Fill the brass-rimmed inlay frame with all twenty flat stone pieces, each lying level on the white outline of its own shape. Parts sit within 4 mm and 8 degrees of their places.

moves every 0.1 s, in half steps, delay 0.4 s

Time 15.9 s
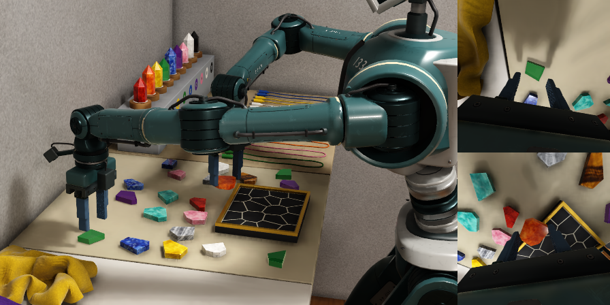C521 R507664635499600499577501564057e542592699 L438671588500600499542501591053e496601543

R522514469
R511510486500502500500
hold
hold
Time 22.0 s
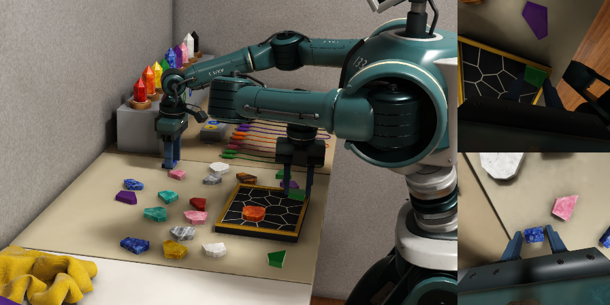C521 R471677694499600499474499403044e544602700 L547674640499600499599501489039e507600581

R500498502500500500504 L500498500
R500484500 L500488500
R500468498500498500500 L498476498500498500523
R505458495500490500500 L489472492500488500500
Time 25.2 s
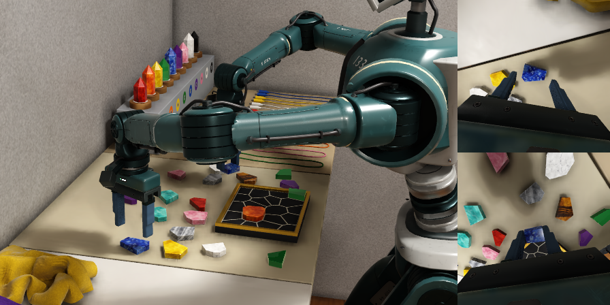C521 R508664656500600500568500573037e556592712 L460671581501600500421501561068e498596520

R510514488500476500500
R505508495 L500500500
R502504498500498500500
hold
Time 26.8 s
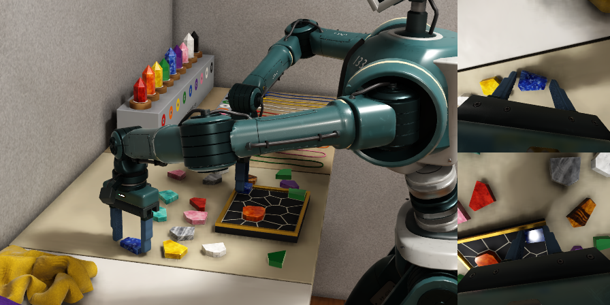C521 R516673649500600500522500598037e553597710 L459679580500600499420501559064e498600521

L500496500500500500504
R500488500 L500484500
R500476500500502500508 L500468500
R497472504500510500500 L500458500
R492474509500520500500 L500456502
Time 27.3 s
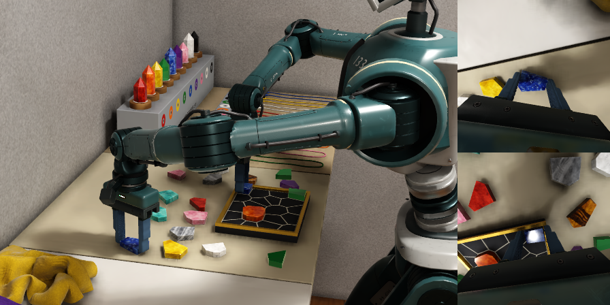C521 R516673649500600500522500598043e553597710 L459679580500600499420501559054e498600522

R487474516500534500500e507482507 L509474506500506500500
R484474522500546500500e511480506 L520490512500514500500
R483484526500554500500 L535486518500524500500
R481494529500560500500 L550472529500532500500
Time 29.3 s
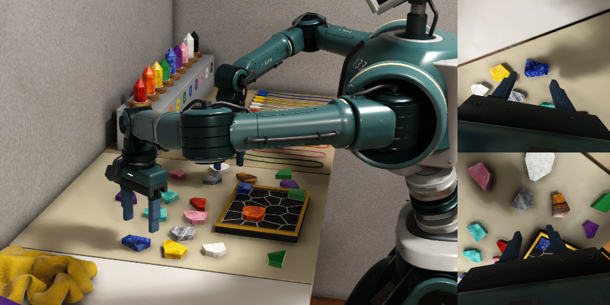C521 R507665660500600499590500544051e558593714 L463670585500600499425501567068e498597523

R484502524500552502500
R486502520500546502500
R489508516500534500500
R492516511500524500500
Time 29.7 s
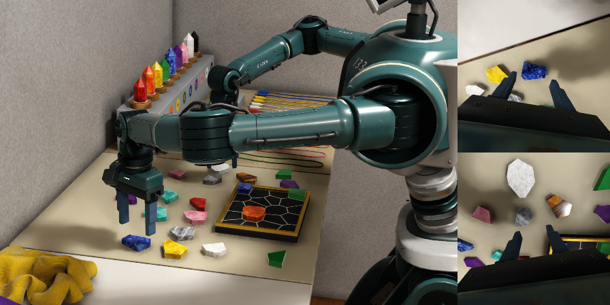C521 R503667667500600499600500499051e559595715 L461672585501600499424501565068e498598523

R497514506500512500500
hold
hold
hold
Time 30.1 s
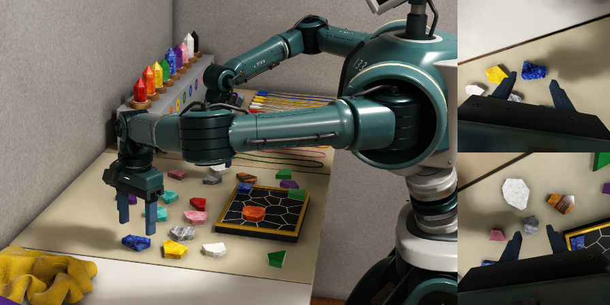C521 R500668671499600499594501465051e559595715 L461671585501600499424501565068e498598523

L500514500
L500526500
L500530498
L500524500
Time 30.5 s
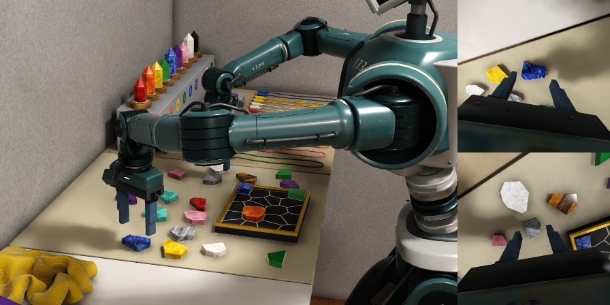C521 R499670672499600499592500460051e559596715 L461671585501600499424501565068e498598523

L500516500
L500510500500500500481
hold
hold
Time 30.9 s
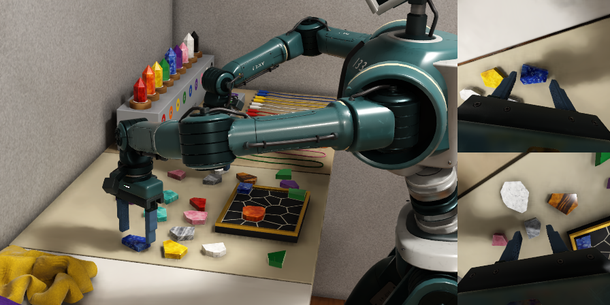C521 R499670672499600499592500460051e559596715 L461677585501600499424501565068e498600524

hold
L500498500
L500484500
L502466502500502500493
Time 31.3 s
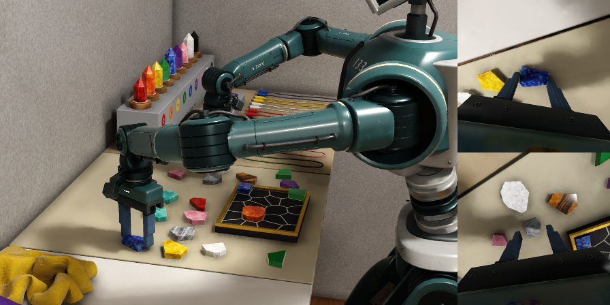C521 R499670672499600499592501460051e559596715 L461678585501600499424501565055e498601524

L514458513500508500504
L528456523500516500500
L550458537500528500500
L566462550500538500500
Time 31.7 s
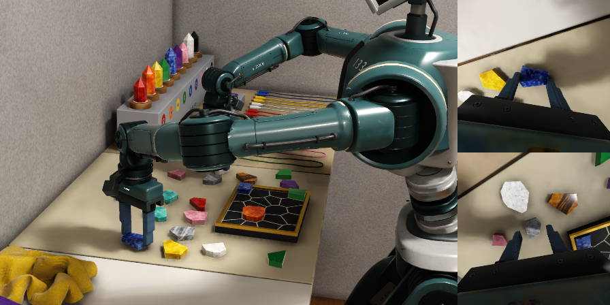C521 R499670672499600499592500460051e559596715 L461676585501600499424501565054e498601524

L581480559500546500500
L588494566500550500500e493490541
L594500569500552500500
L593500571500552498500
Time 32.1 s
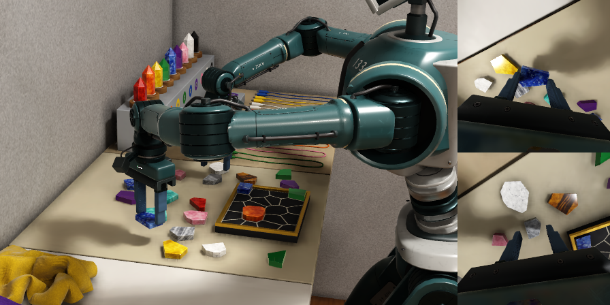C521 R499670672499600499592500460051e559596715 L470667592500600499436501577054e497596524

L594500569500552498500
L590500566500552500500
L583504561500546500500
L570508553500538498500
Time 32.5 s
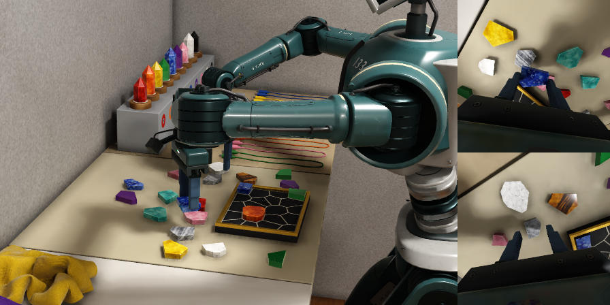C521 R499670672499600499592500460051e559596715 L489665607500600499470501595054e496594533

L552512539500530498500
L534514526502520500500
L516510511502510500500
L506504503
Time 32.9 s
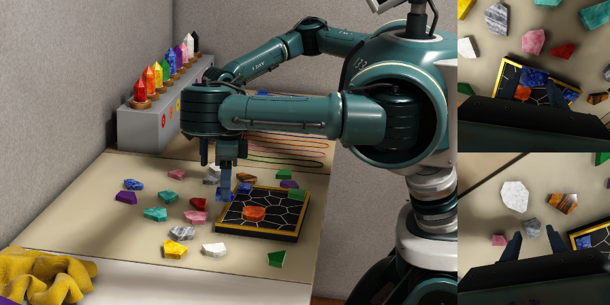C521 R499670672499600499592500460051e559596715 L508666621500600499506501600054e496595548

hold
hold
R500516500 L498506500
R500530500 L496514499
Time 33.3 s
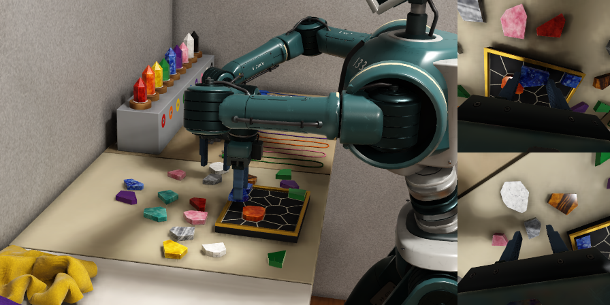C521 R499670672499600499592500460051e559596715 L514668626500600499519501598054e497597555

R500530498 L498522500
R500524498 L500524498
R500516500 L500518500
R500510502500500500481 L500512500500500500510
R500506500 L500504500500500500506
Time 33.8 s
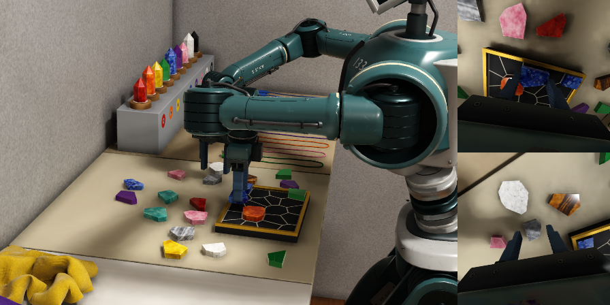C521 R499673672499600499592500460051e559597715 L514670626500600499519501598054e497598555

hold
R500500500
L500500500
hold
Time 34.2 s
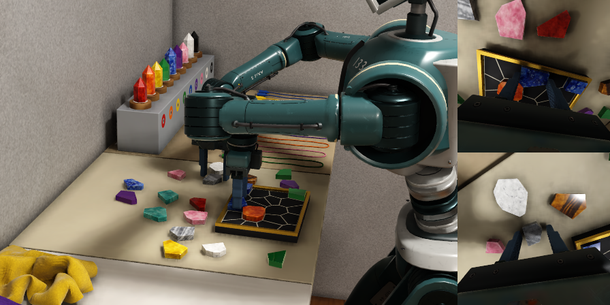C521 R499677672499600499592500460049e558599714 L514674626500600499519501598055e497600556

R500496500500500500493 L500498500
R500484500500500500504 L500488500
R500468500500502500500 L500476498500500500492
R509458493500510500500 L497472483500496500500
R518456487500518500500 L492474466500490500500
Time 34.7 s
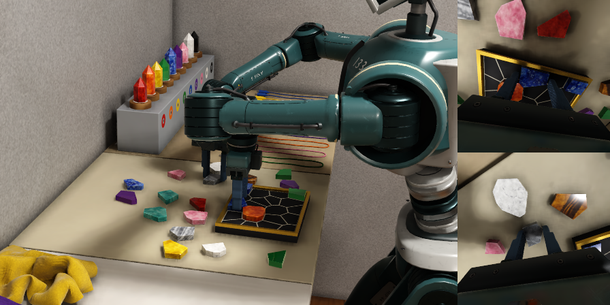C521 R499677672499600499592500460036e558599714 L514674626500600499519501598060e497600556

R530458477500530500500 L485478445500484500500
R540464468500542500500 L480482428498480500500
R549478462500550498500 L475490412498476500500e497482412
R554490461500556498500 L472498402500472500500
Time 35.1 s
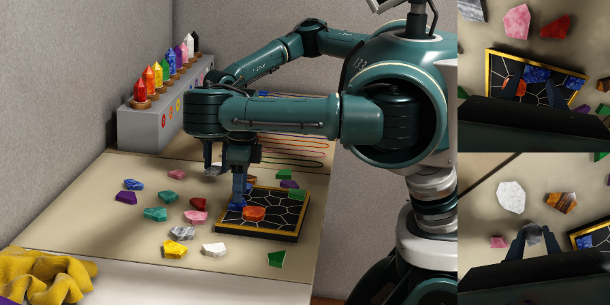C521 R501670671499600499590501456036e559597715 L513669623500600499517501599052e497598554

R556498459500558500500 L473506398500470500500
R556500457500558500500e504498503 L473512400500472500500e508502441
R558500457500558500500e500498500 L475516410498474500500e522500410
R556500459500558500500e496504499 L479516423500478498500
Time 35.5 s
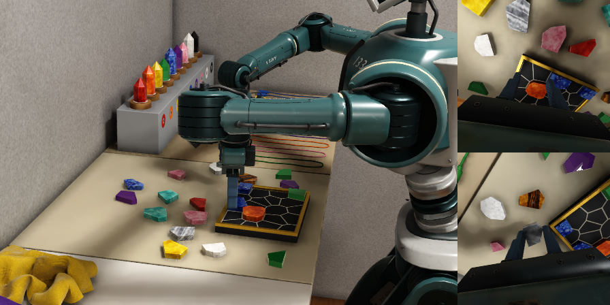C521 R510664664499600499570500429036e562594717 L509666606500600499500501600052e496594538

R556500457498558500500e494506497 L484518442500484500500
R556502459498558498500e489506494 L490518462500490500500
R551504464500552498500 L495510481
R542506469500544500500
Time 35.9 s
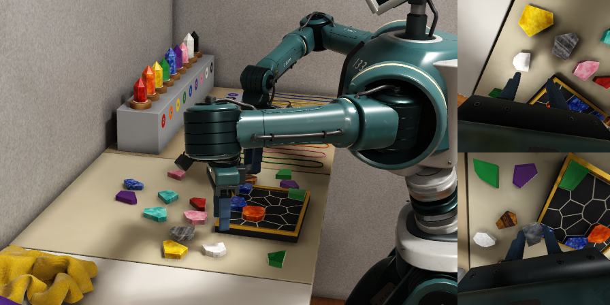C521 R523664655498600500533501406036e563593717 L504668585500600499479501598052e500593516

R532512477500534500500
R523516484500522500500 L500500502
R510510492500510500500
hold
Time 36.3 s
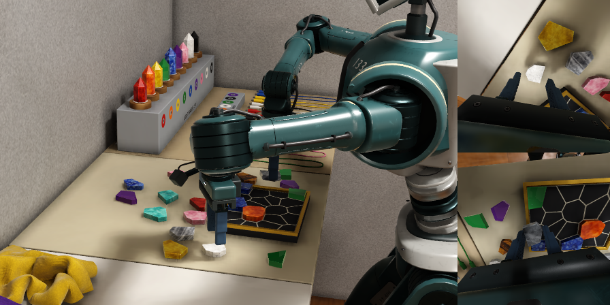C521 R535664647499600500493500400036e561595716 L502671578501600500473501596052e503595507

R500500500
hold
R500502500 L500504500
R500510500 L500516500
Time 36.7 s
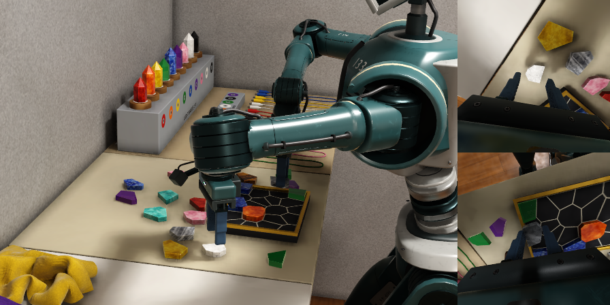C521 R539667644499600501479500402036e559597715 L502671578501600499473501596052e503595507

R498518502 L500528500
R500522502 L500530500
R500524500 L500524500
R500520500500502500500 L502516500
R500512500500502500510 L500510500500500502481
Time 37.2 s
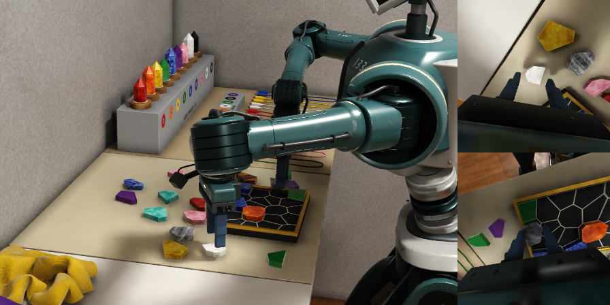C521 R539668644499600500479500402036e559598715 L502674578501600499473501596052e503596507

R502504500500500500506
hold
R500500500 L500500500
R500498500 L500498500
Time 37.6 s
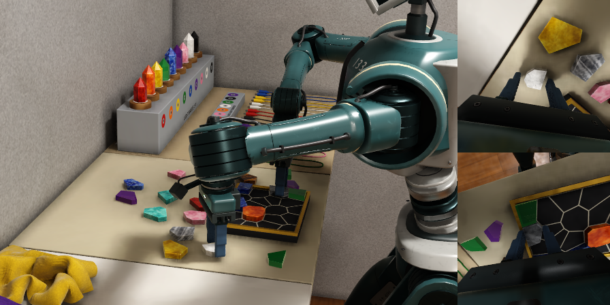C521 R539673644499600501478500402037e559601714 L502678578501600499473501596052e503599508

R500488498 L500484500500500500493
R496476499498500500513 L499466504500498500504
R483472507498494500500 L503458517500492500500
R464472518500486500500e505470507 L508456534500482500500
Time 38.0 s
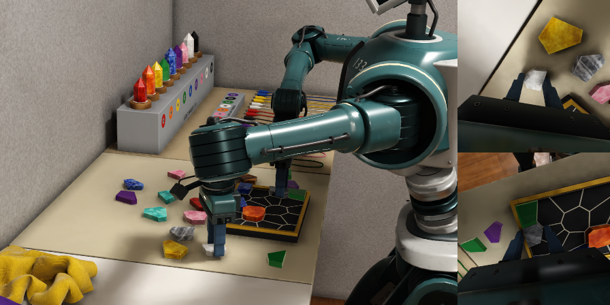C521 R539673644499600501478500402042e559601714 L502679578500600499473501596038e503599508

R442474533500478500500 L513458555500472500500
R422474541500472500500 L520464574500462500500e474488571
R406484551500466500500 L523478591500454500500e474492591
R395496555500460500500 L525492600500448500500e478500602
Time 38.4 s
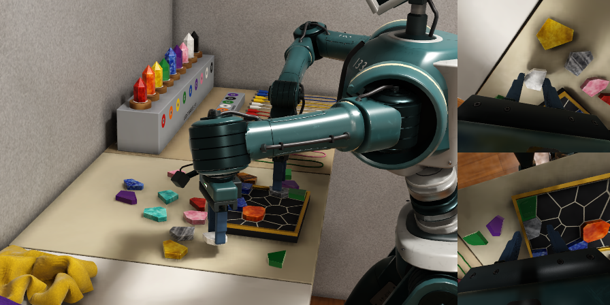C521 R536668645499600500482500402055e560599715 L502672581500600499469501595038e502596509

R393502557500458500500 L527500602502446498500
R392502558500460502500 L527500604502446500500
R393508557502460502500 L527500602500446500500
R393516557502458500500 L527500602500448500500
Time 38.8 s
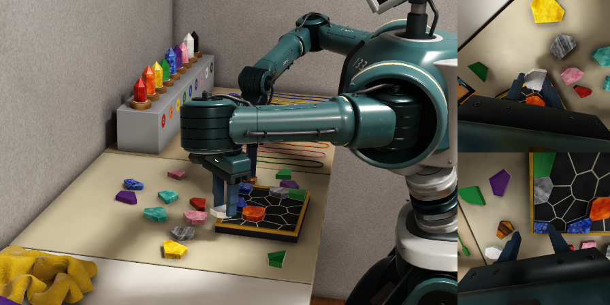C521 R518664654499600499505499400055e560593716 L506665598500600499441501581038e497594524

R404520552502462500500 L523504591502452500500
R419520543500468502500 L521508579502458500500
R440520530500476502500 L514512557502470500500
R460520519502484502500 L508514538502480502500
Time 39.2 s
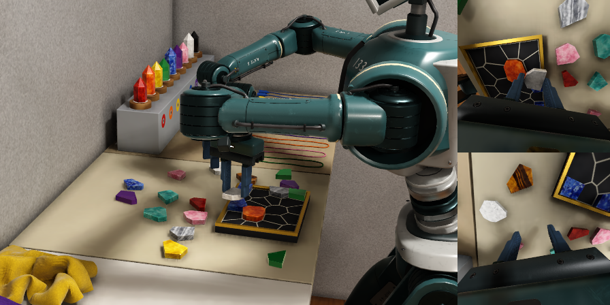C521 R494665666499600499535499406055e555594712 L512665621500600499414501551038e496596547

R480512509502492502500 L503510519
L503504507500498500500
R500500500 L500500500
hold
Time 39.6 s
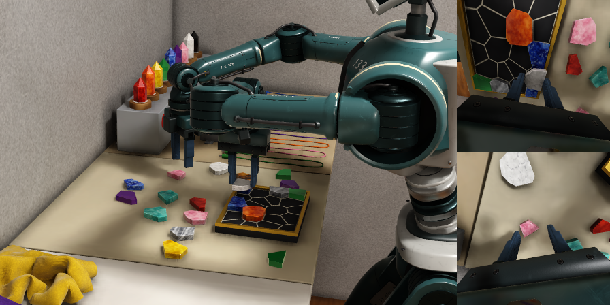C521 R478669675500600498554499416055e547598704 L516667637500600500403500525038e499599564

hold
hold
R500516500 L500508500
R500530500 L500516498
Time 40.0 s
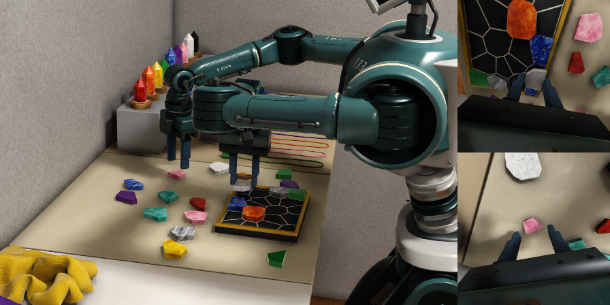C521 R476670675499600499556500417055e545599702 L516668638499600500403500522038e500600567

R500530500 L500524500
R500524500 L500524500
R500518500 L500518500
R500510500500500500481 L500512500500498500510
L500506500500498500506
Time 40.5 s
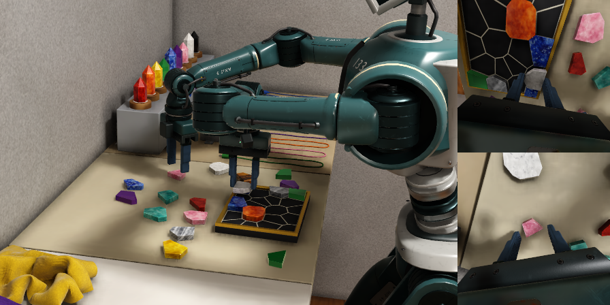C521 R476673675499600499556500417055e545601702 L516670638500600500403500522038e500601567

hold
hold
R500498500 L500498500
R500484500 L500486500
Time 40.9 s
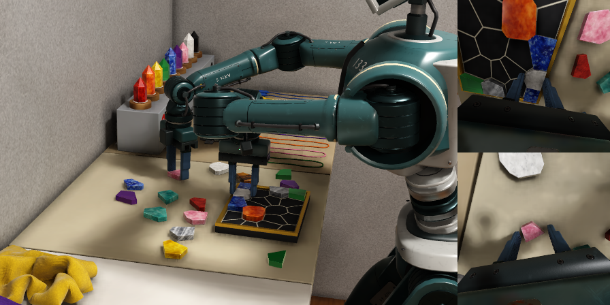C521 R476677675499600499556500417053e545603701 L516674638500600500402500522042e501603567

R500468500500500500493 L498474498
R500458500500500500504 L483472491
R500458500 L465474482
R500474502 L440472469500498500500
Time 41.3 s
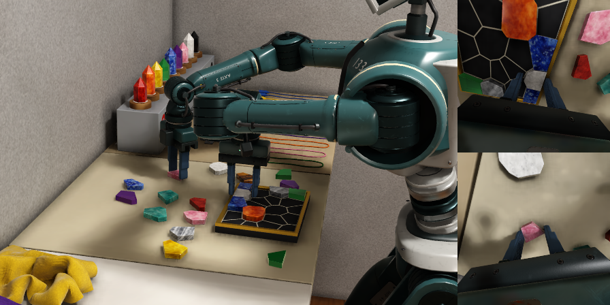C521 R476677675499600499556500417042e545603701 L516674638500600500402500522044e501603567

L422466460500496500500
L405464453500496500500
R502500498 L395464447500496500500
R510500490500498500500 L392464445500496500500
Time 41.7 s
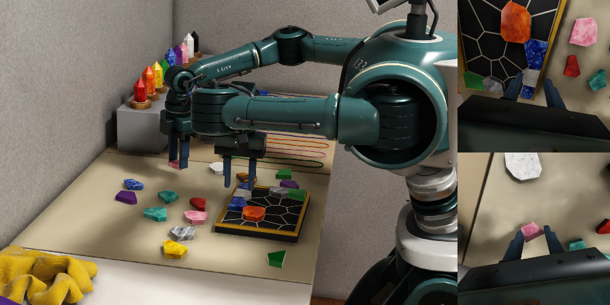C521 R476669675499600499556500417042e545599703 L512669636499600500402500522044e499600564

R520498479500494500500 L392466445500496500500
R533484463500492500500 L390474444500496500500
R543472451500490498500e510474512 L392484447500496500500
R552478436500486498500 L403496451
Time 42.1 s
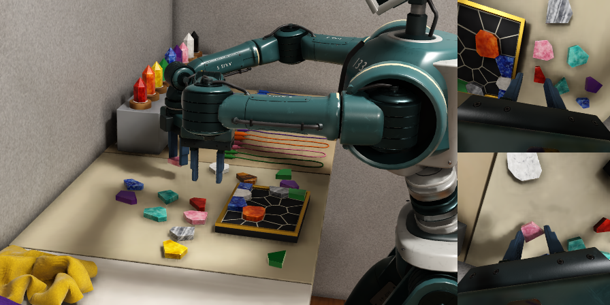C521 R476668676499600499556500417042e546599703 L492661626500600500402500519044e496596552

R558490425500484500500 L418506457500498502500
R558498421500484500500 L440514469500498502500
R555498416498484500500 L461516481500498502500
R554500410498484498500 L479510490
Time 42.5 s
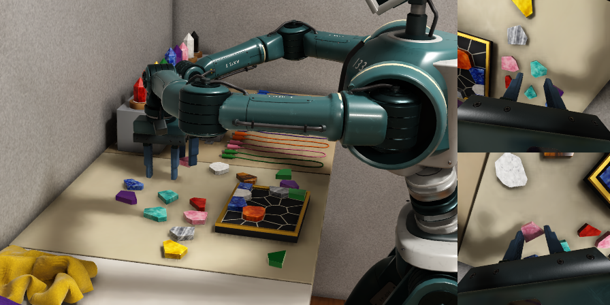C521 R483665668499600499561500420042e548596705 L468655613501600500401501516044e496594544

R553500406500484498500
R553500404500484500500 L500500500
R552500399498484500500
R549500393498484500500
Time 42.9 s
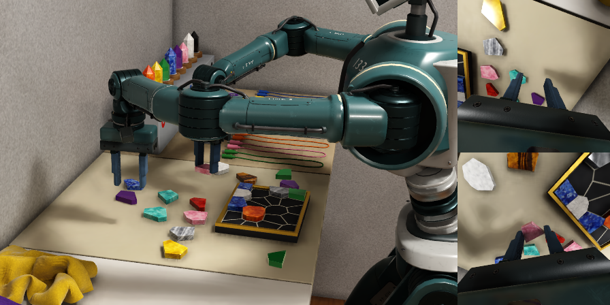C521 R496664651499600499570500429042e547594705 L454657606500600500401500514044e496595544

R547500392500484500500
R544502400500486500500e458502424
R537508413500488500500e466500429
R526514433498492500500e477510445
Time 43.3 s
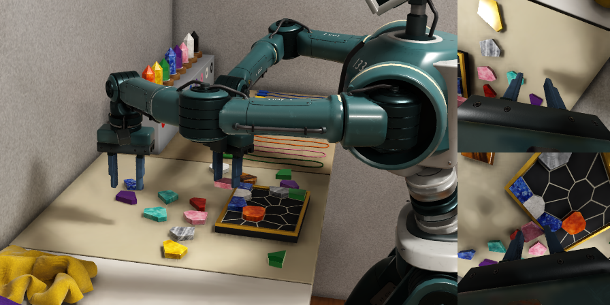C521 R508664630499600499578500438042e540595697 L454658606500600500401500514044e496596544

R516514456498494500500
R508508477
hold
hold
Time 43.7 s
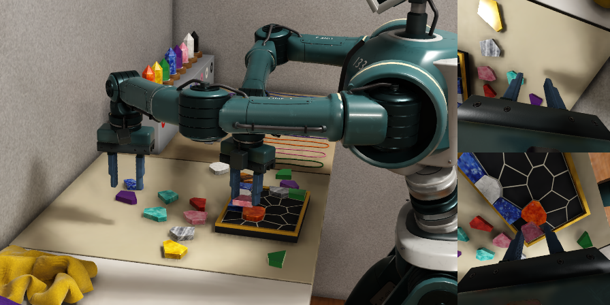C521 R518665608499600500585500447042e532595681 L454658606500600500401500514044e496595544

R500500502
hold
R500508502
R500518502
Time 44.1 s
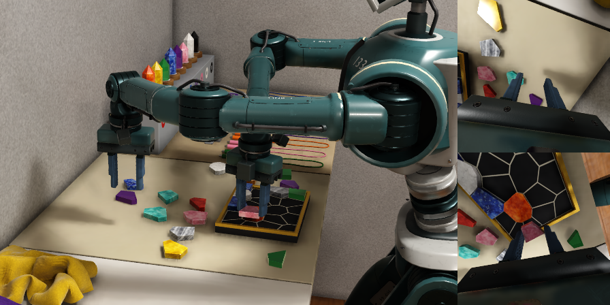C521 R520667602500600499586500449042e530597675 L454658606500600500401500514044e496595544

R500524502
R500524500
R500518500
R500512500500500500510
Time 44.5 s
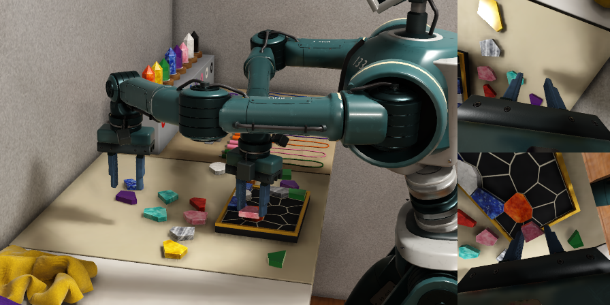C521 R520667602500600499586500449042e530598676 L454658606500600500401500514044e496595544

R500506500500500500506
hold
hold
R500498500 L500500500500500500519
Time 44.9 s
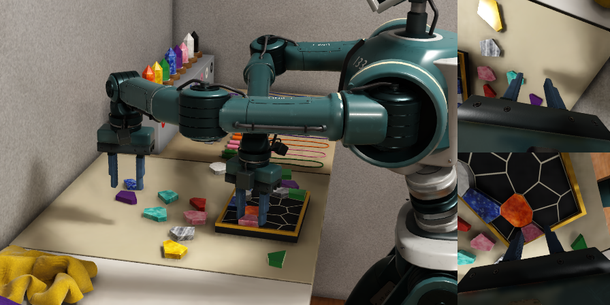C521 R520672602500600499586500449042e530601675 L454658606500600500401500514044e496595544

R500486500
R499474504500500500508 L502500500500502500500
R503472519502506500500 L509502506500510500500
R510474538502516500500 L516504513500520500500
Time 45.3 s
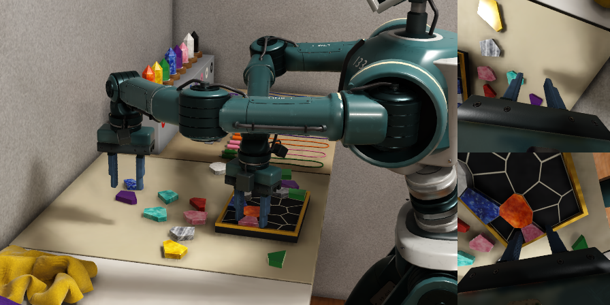C521 R520673602500600499586500449048e530601675 L454658606500600500401500514044e496595544

R518474562500526500500 L529506521500536500500
R524474585498532500500 L540510529500548500500
R531484605500538500500 L549514535500558500500
R533496613500544500500 L554518538498564500500
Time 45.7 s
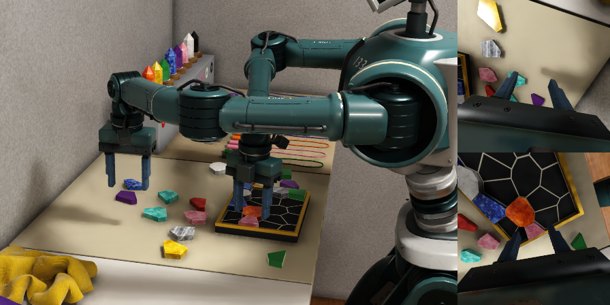C521 R521668605499600500584500446056e530598677 L455658606500600500402500519063e496595544

R534500618500546498500e586490600 L556520538498566500500
R534500620502546498500e598490592 L556520538500568498500
R534500618502546500500e611492586 L555520536500566498500
R534502618500546500500 L554520538500566500500
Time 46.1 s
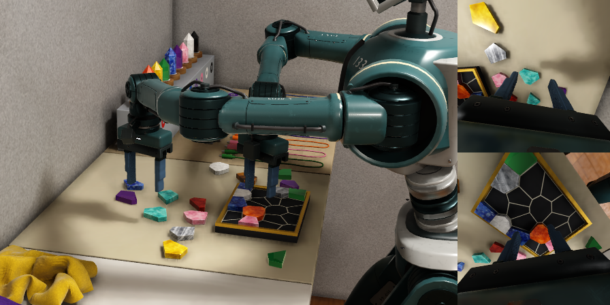C521 R526664625499600499567500426056e539595695 L464660613500600500417500555063e496596546

R534508618500546498500 L554522540500566500500
R534516618502544498500 L554522538500566500500
R530518607502540500500 L549514533500560500500
R527520590500534500500 L542508528500550500500
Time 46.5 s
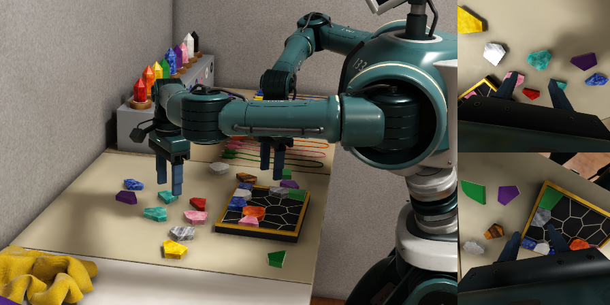C521 R533664651498600499537500407056e561593716 L476665622500600499455501589063e496599551

R519520566502526498500 L531512522500538498500
R511518544502518498500 L520518514500524498500
R504510523 L509512508500512500500
L502504502
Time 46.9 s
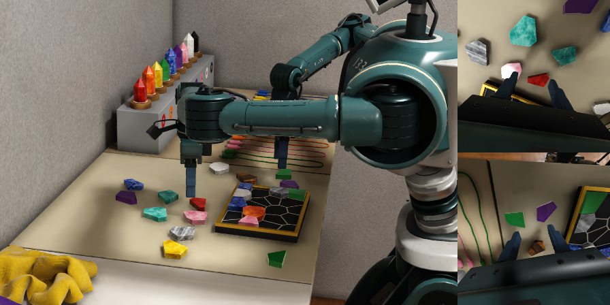C521 R540667675498600499505500400056e590595728 L487669630500600499501501600063e498601557

R500500500 L500500500
hold
L500502500
L500514500
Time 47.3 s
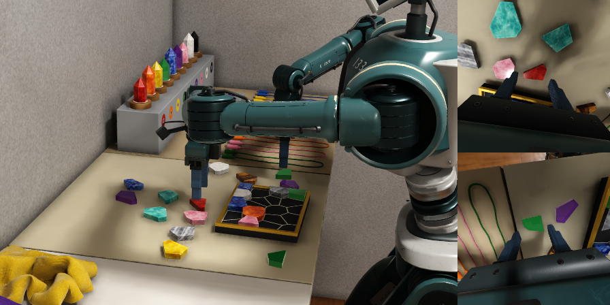C521 R542670684499600500494500400056e600596729 L491671633500600498517502598063e499602560

L500528500
L500530500
L500524500
L500518500
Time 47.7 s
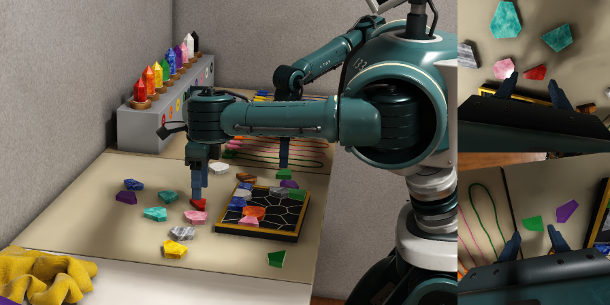C521 R542670684499600500494500400056e600596729 L491672633500600499517501599063e499602560

L500510500
L500504500
hold
L500500500500500500481
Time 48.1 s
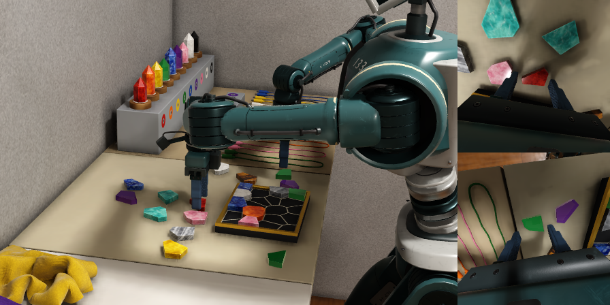C521 R542670684499600500494500400056e600596729 L491678632500600498517502599063e499606561

hold
hold
hold
hold
hold
